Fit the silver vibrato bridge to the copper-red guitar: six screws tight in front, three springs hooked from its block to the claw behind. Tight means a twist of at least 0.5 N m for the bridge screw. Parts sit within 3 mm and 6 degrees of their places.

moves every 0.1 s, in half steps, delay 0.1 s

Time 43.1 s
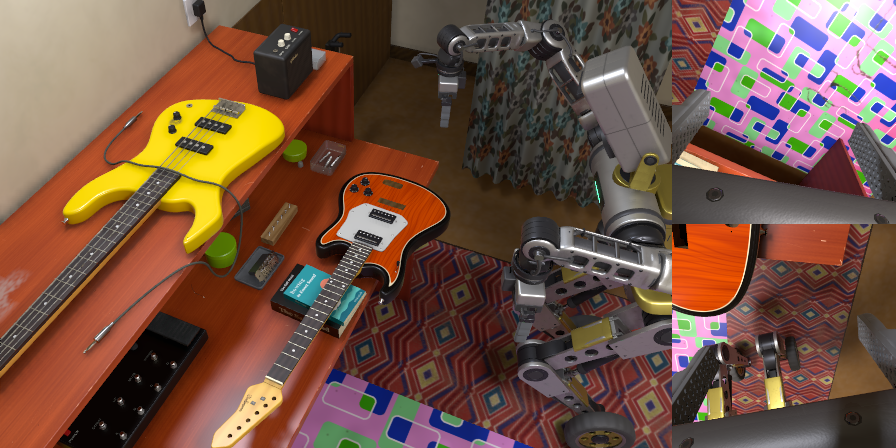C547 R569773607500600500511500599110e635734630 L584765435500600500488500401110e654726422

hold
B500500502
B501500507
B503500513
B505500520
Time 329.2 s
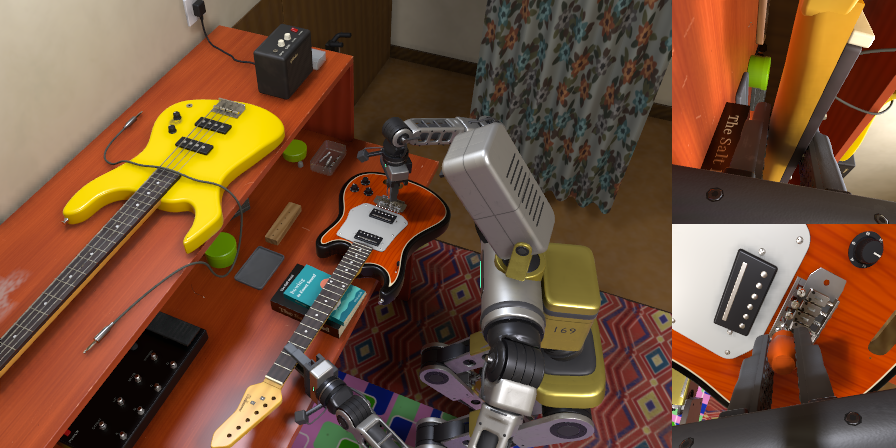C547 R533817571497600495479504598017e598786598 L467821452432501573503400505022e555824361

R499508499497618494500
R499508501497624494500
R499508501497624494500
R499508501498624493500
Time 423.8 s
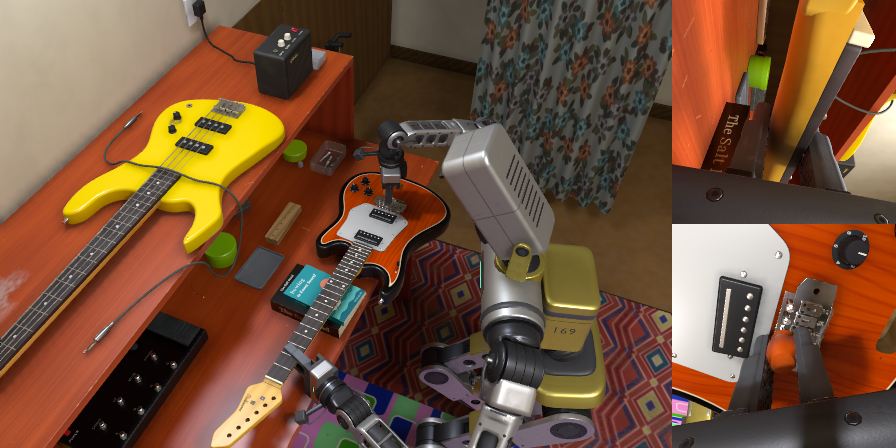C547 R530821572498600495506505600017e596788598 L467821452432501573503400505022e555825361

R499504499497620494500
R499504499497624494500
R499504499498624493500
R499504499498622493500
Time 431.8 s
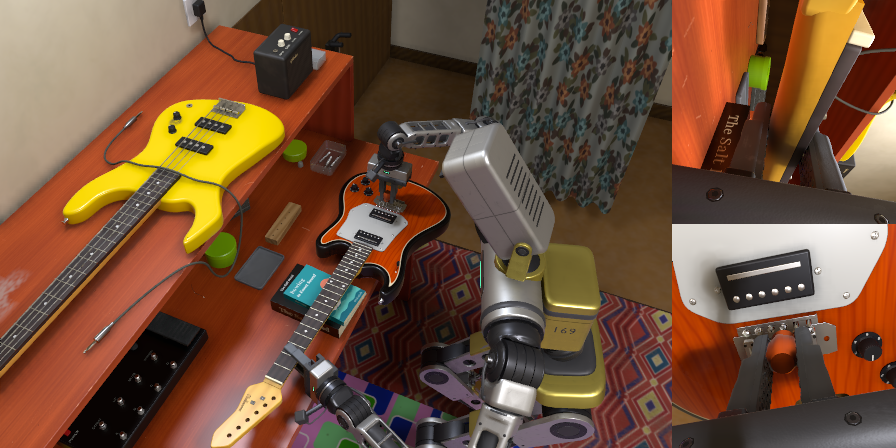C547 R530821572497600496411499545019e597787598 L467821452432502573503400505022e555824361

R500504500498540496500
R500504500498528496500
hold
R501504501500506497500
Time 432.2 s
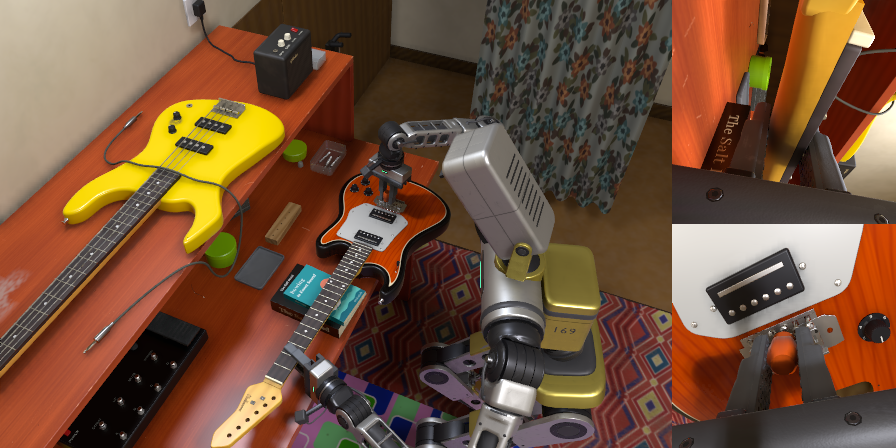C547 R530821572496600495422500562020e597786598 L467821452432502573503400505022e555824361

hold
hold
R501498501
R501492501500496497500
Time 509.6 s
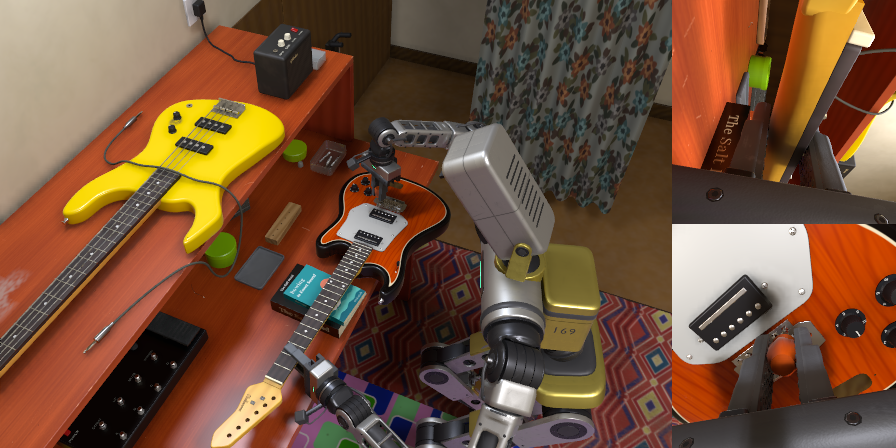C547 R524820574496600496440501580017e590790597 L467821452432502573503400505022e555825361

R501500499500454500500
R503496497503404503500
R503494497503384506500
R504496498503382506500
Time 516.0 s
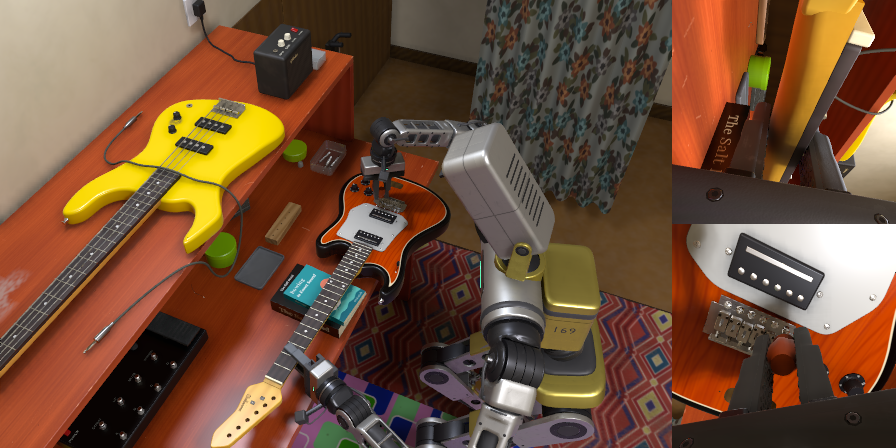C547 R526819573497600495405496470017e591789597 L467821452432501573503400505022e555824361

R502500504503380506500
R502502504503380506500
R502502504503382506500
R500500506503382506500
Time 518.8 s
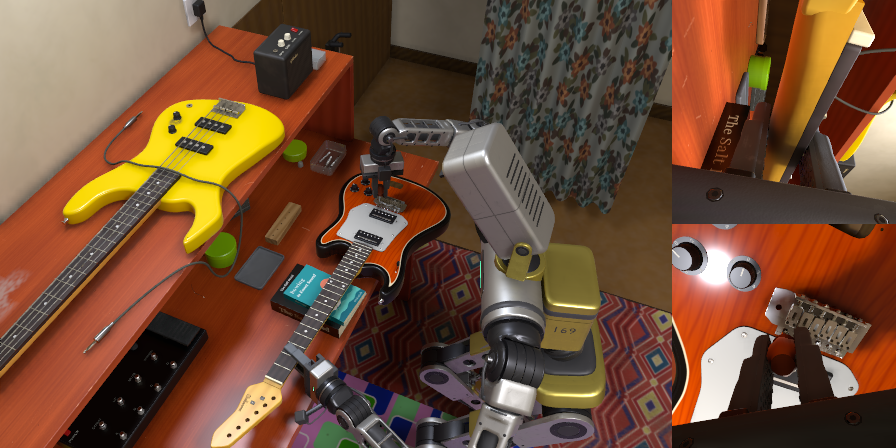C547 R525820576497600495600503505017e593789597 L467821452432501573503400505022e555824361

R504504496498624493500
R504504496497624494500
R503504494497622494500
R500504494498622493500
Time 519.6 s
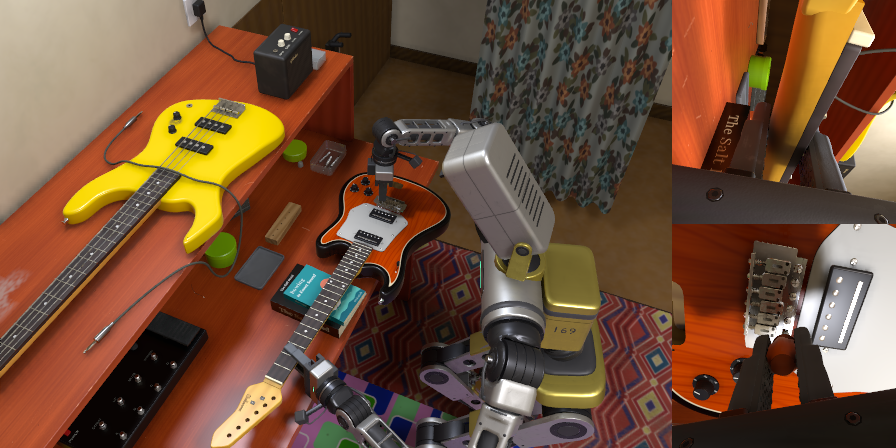C547 R527820574497600495483494402017e594788597 L467821452432502573503400505022e555824361

R496504496498624493500
R494504497498624493500
R494504497498624493500
R494504500498624493500
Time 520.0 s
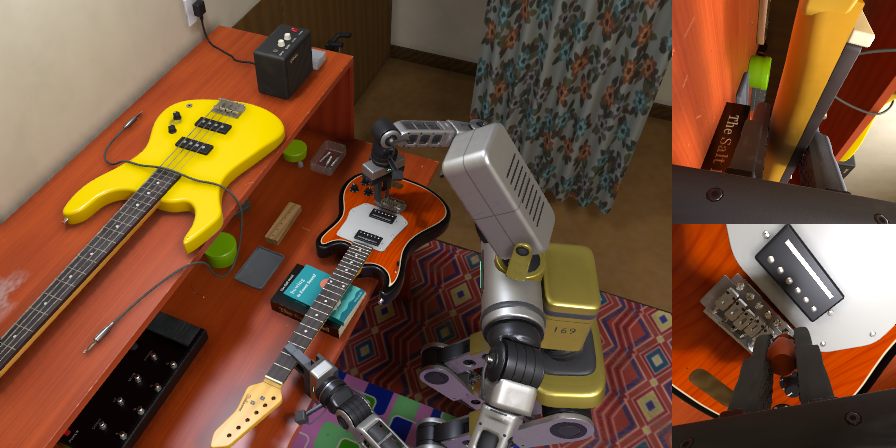C547 R526820573497600495412495452017e592789597 L467821452432502573503400505022e555824361

R494504500498622493500
R494504503497622492500
R494504503497624492500
R496504504498616493500
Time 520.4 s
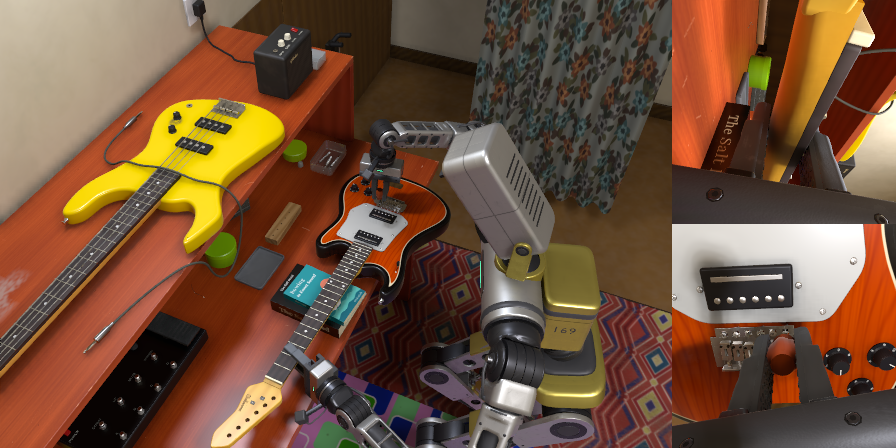C547 R525820573496600495404498528017e591790597 L467821452432502573503400505022e555824361

R497504503498574496500
R499504501500530497500
R500504500
hold
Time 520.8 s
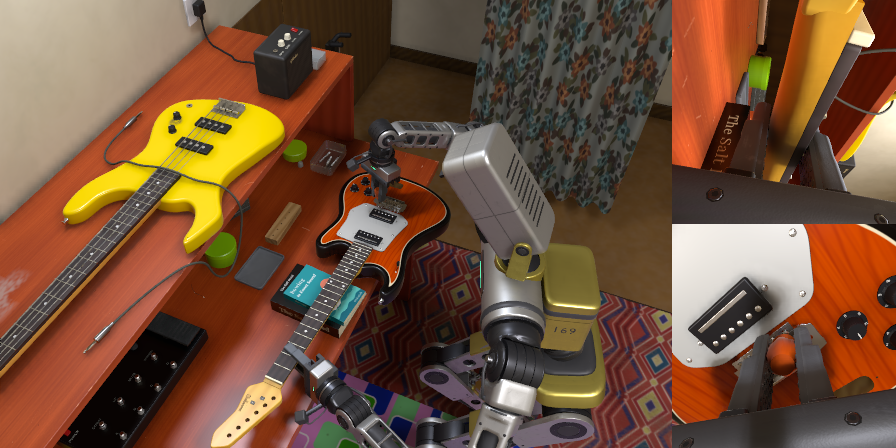C547 R524821573496600495440502580017e590790597 L467821452432502573503400505022e555824361

R500504500500496497500
R503500500500454500500
R504496498503406503500
R506496497503384506500
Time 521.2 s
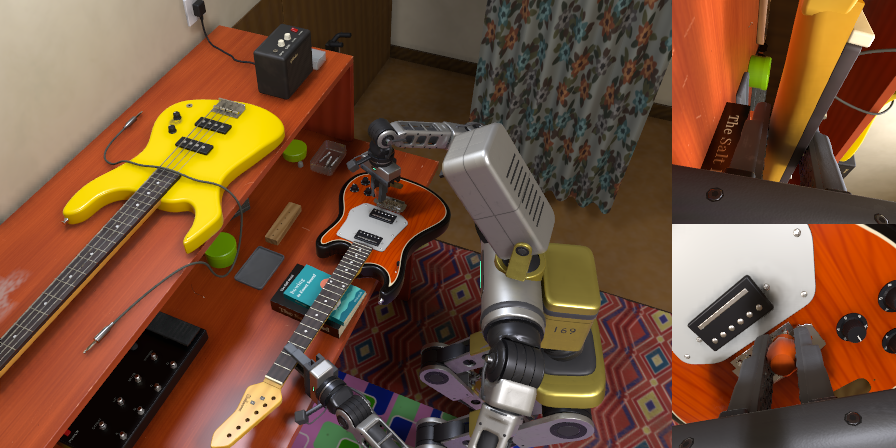C547 R524820573497600495430502572017e590790597 L467821452432502573503400505022e555824361

R506498497503382506500
R506500500503380506500
R504500501503380506500
R504500501503382506500
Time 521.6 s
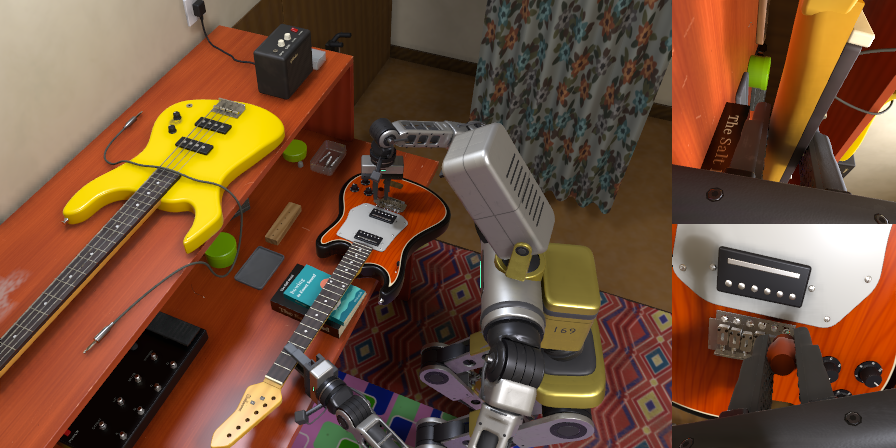C547 R525820573498600495400497491017e591790597 L467821452432501573503400505022e555824361

R503500503503382506500
R502500504503382506500
R502500504502382507500
R502500504502382507500
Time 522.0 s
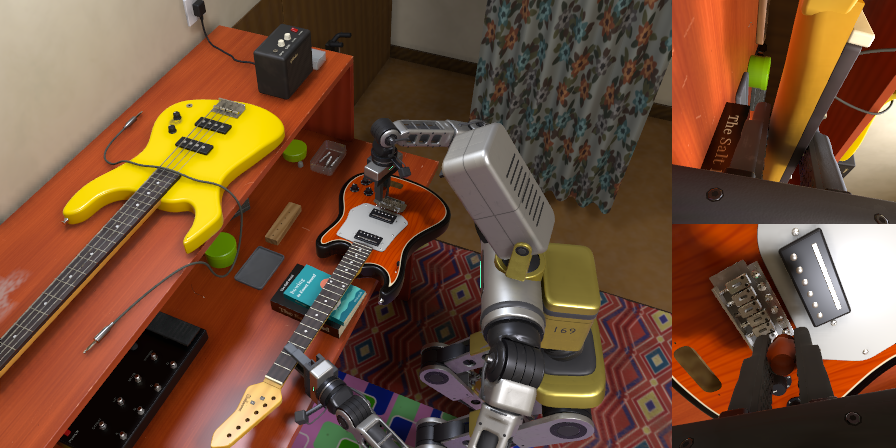C547 R526820574498600496436495424017e592789597 L467821452432501573503400505022e555824361

R500500506503380506500
R499500504503380506500
R497500506503382506500
R496502504503382506500
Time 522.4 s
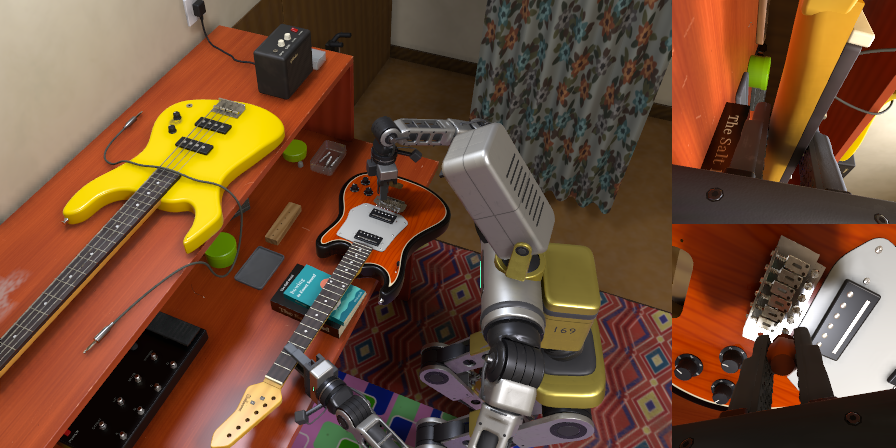C547 R526820575497600495531496405017e593788597 L467821452432501573503400505022e555824361

R496502504503382506500
R496500502503382506500
R494500500503380506500
R494500500503380506500
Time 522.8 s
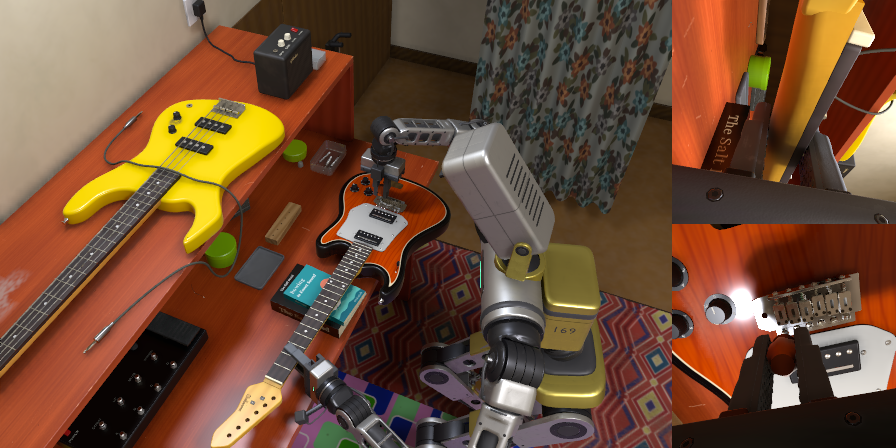C547 R526820576497600495589500454017e593789597 L467821452432501573503400505022e555824361

R494500500503382506500
R494500497503382506500
R494500497503380506500
R496500496503380506500
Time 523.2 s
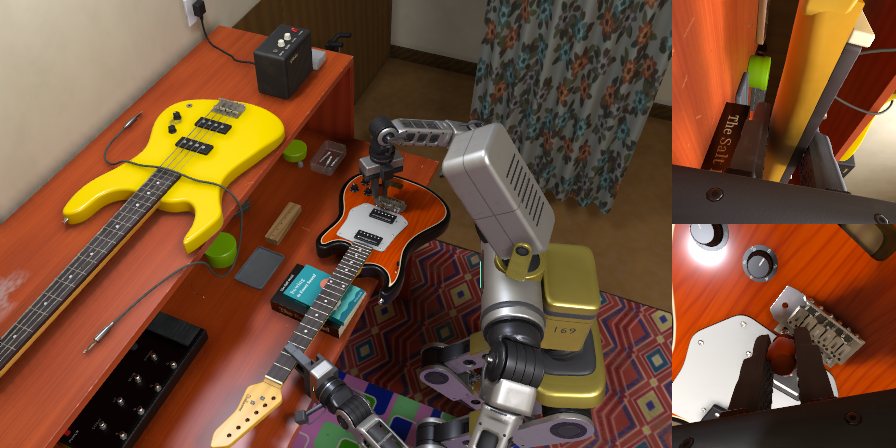C547 R525820575497600495586505550017e591790597 L467821452432501573503400505022e555824361

R496500496503382506500
R497502494503382506500
R498506496503398506500
R499508499501480501500
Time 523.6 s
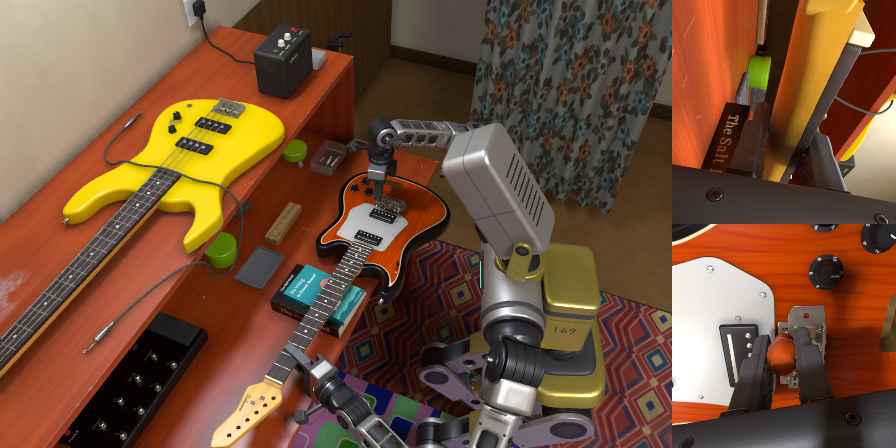C547 R524820575497600495525505597017e590790597 L467821452432501573503400505022e555824361

R500506503498570496500
R502506504497612494500
R503506506495622493500
R504506504495624493500
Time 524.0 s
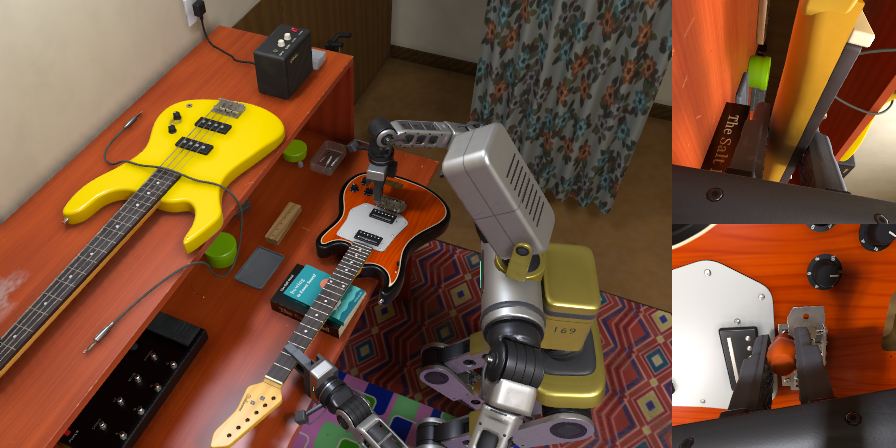C547 R524821575497600496538505592017e591790597 L467821452432501573503400505022e555824361

R506506503495626493500
R504506501495626493500
R506506500497624492500
R504506498498624493500
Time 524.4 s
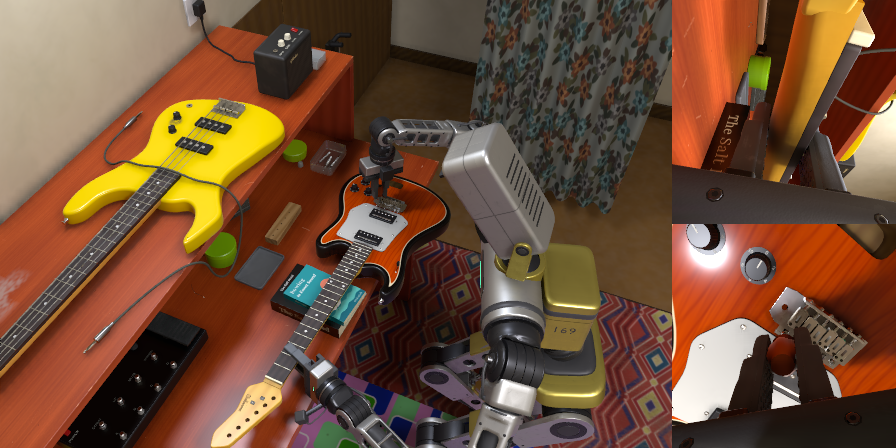C547 R525821576497600495592505538017e592789597 L467821452432501573503400505022e555824361

R506506497497624494500
R504506496497624494500
R504506496498624493500
R503506494497624494500
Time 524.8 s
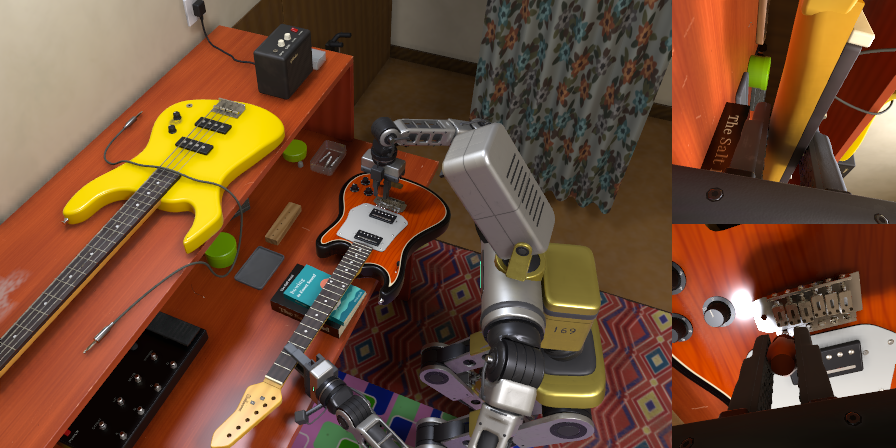C547 R526821575497600495582500442017e593788597 L467821452432501573503400505022e555824361

R500506494497624494500
R500506494498624493500
R498506493498626493500
R497506494498626493500
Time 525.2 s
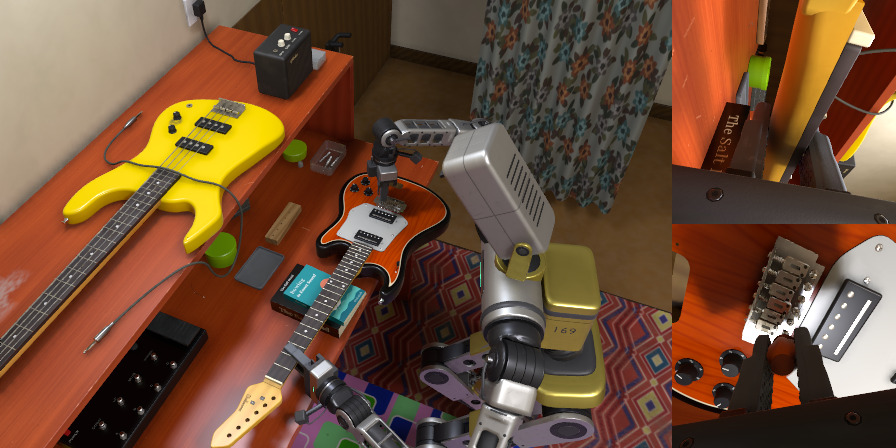C547 R527821575497600495517496402017e594788597 L467821452432502573503400505022e555824361

R496506496498624493500
R496506496498624493500
R494504497498624493500
R494506497498624493500
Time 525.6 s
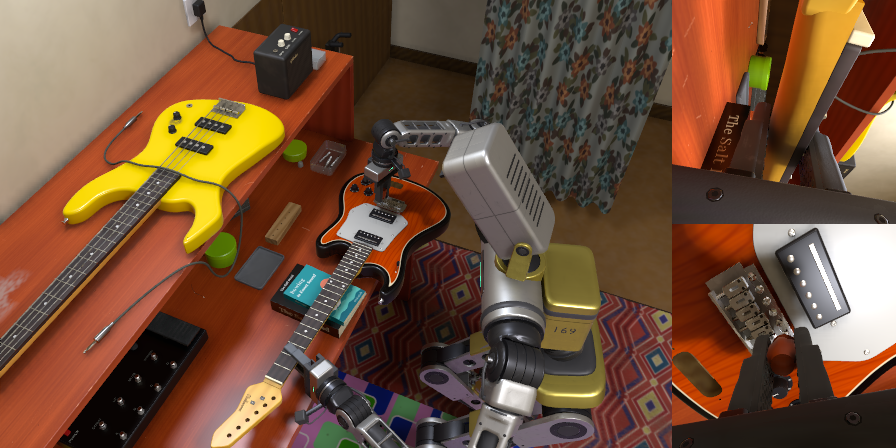C547 R526821573497600495426494433017e593789597 L467821452432502573503400505022e555824361

R494506500498626493500
R494506500497624492500
R494506503497624492500
R494506503497624492500
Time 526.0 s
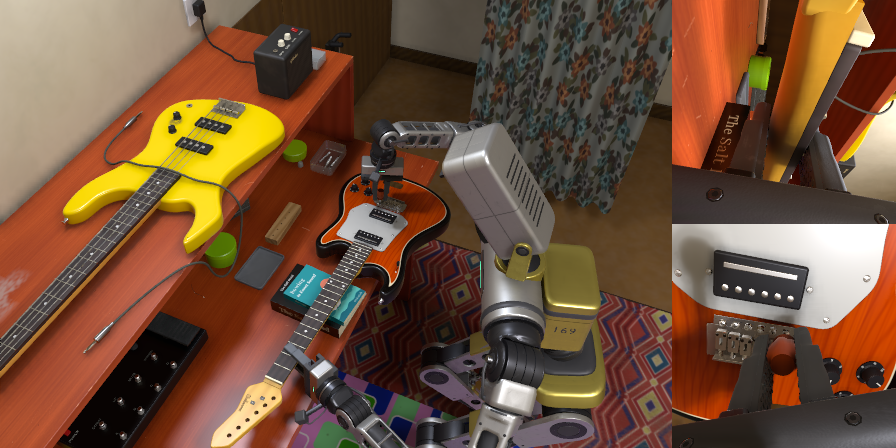C547 R525821573496600495401497516017e591790597 L467821452432502573503400505022e555824361

R496506504497618492500
R497506503500576494500
R499506501500530497500
R501504501
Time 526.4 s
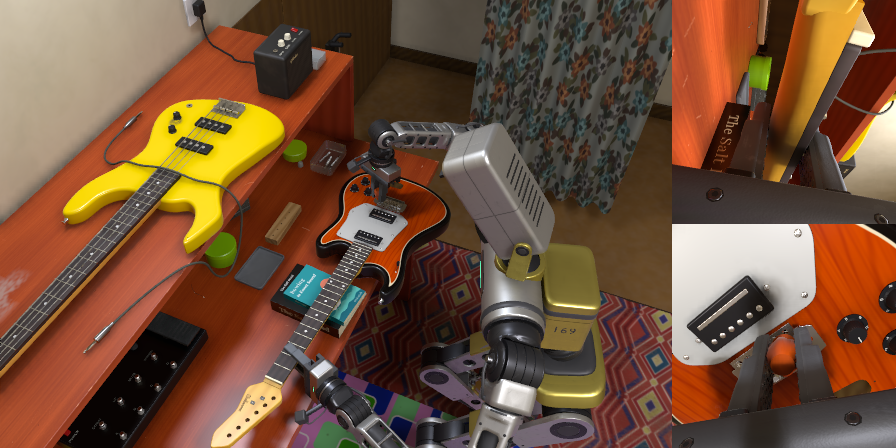C547 R524821573497600495439501579017e590791597 L467821452432502573503400505022e555824361

hold
R500504500500496497500
R503500500501456499500
R504496498503408503500
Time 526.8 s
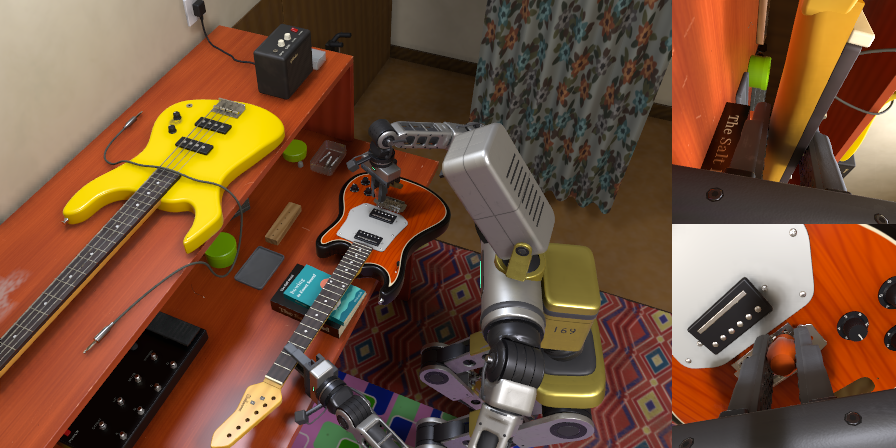C547 R524821573497600495439502579017e590791597 L467821452432502573503400505022e555824361

R506494497503384506500
R504496498503382506500
R503500500503382506500
R504500501503382506500
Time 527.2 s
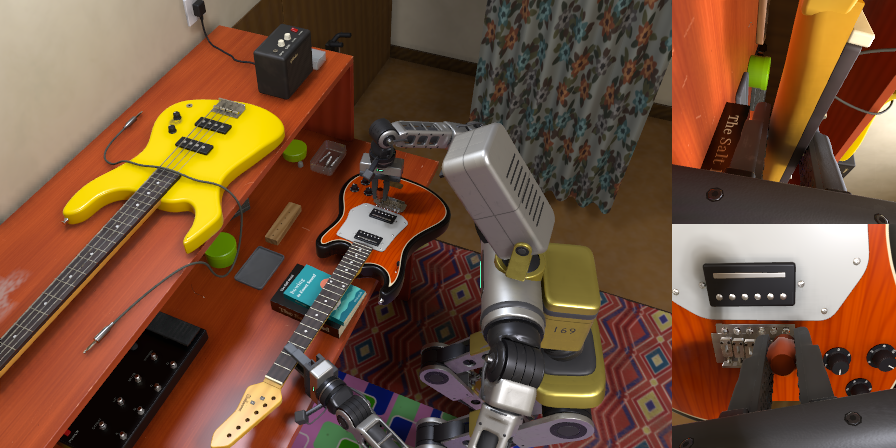C547 R525820573497600496401498514017e591790597 L467821452432501573503400505022e555824361

R504500501503382506500
R504500501503380506500
R503502503503380506500
R502500504503382506500
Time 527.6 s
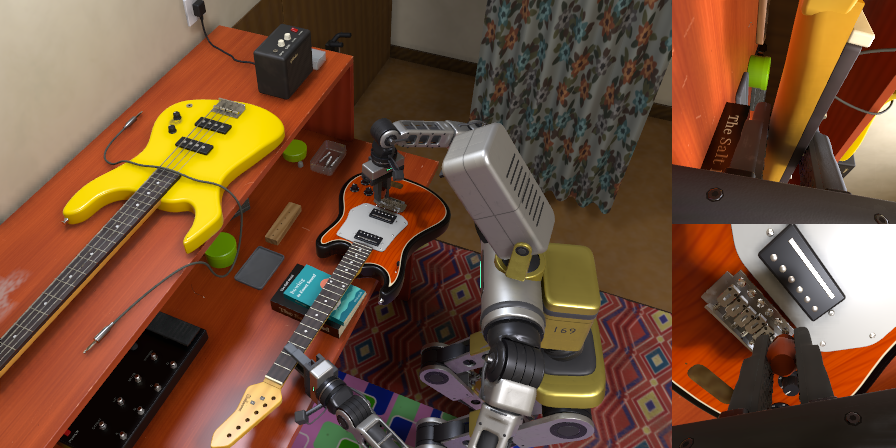C547 R526820573497600496420495440017e592789597 L467821452432501573503400505022e555824361

R502500504503382506500
R500500506503382506500
R500502506503380506500
R497502506503380506500
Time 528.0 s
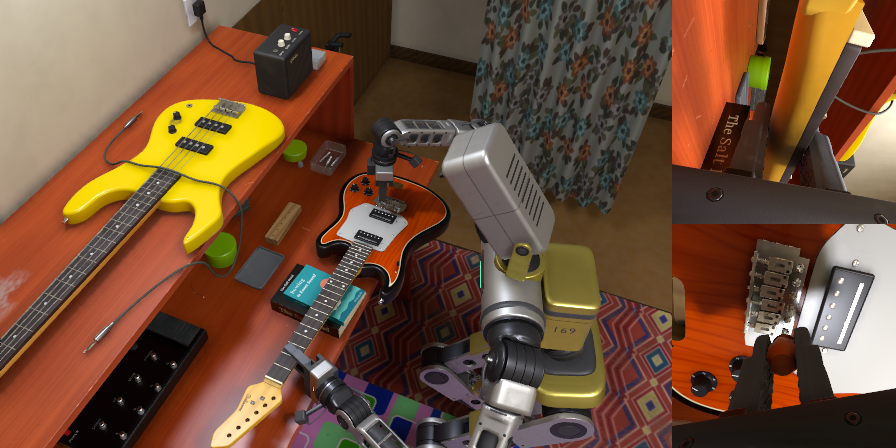C547 R527820574497600496497496400017e593788597 L467821452432501573503400505022e555824361

R496500504502382504500
R494500503503382506500
R496500502503382506500
R496500502503382506500
